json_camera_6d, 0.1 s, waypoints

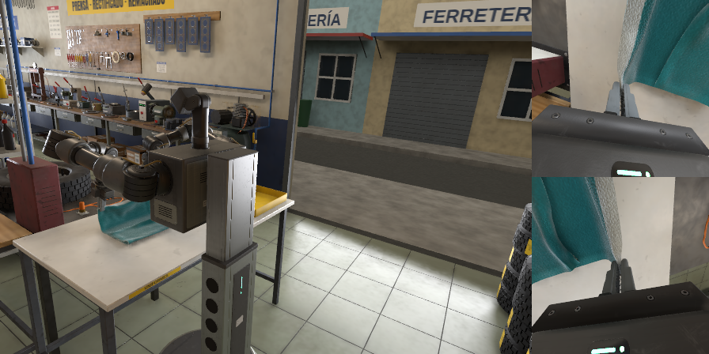R -635 92 1759, -26 88 40, -80 -43 42, 4. L -774 145 1550, -26 88 40, 80 43 -42, 4. Base. Camera 757, 7 -95 -29
{"right": {"position": [-0.635, 0.092, 1.759], "rotation": [-0.541, 0.213, -0.814, -0.799, -0.433, 0.418], "gripper": 0.004}, "left": {"position": [-0.774, 0.145, 1.550], "rotation": [0.541, -0.212, 0.814, 0.798, 0.434, -0.418], "gripper": 0.004}, "base": [0.000, 0.000, 0.000]}

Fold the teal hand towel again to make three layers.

{"right": {"position": [-0.635, 0.092, 1.759], "rotation": [-0.541, 0.213, -0.814, -0.798, -0.435, 0.417], "gripper": 0.002}, "left": {"position": [-0.774, 0.145, 1.550], "rotation": [0.541, -0.208, 0.815, 0.801, 0.423, -0.424], "gripper": 0.003}, "base": [-0.004, 0.000, 0.000]}
